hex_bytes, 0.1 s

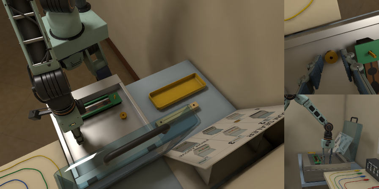R -194 673 310, 0 100 1, -50 -1 86, 40. Base. Camera 805, 3 81 58, 100 -4 0

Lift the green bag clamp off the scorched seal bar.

7FE80174E800800800B5B800800800
